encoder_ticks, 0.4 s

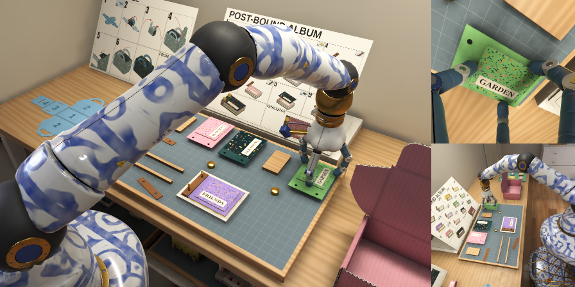R joints 23 59 4 62 -4 59 -18, 626 -216 50, 1 0 -100, 100 -1 1, 76, tips 0 -46 146, 40 23 146, -40 23 147. Torso joints 530. Base. Camera -47 -367 658, 65 43 -63, 55 -83 0
2307,2717,2092,2750,2003,2721,1838,76,0,-46,146,40,23,146,-40,23,147,530,0,0,2048

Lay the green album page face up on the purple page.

2307,2714,2092,2753,2003,2722,1839,66,0,-41,146,36,20,146,-36,21,147,530,0,0,2048
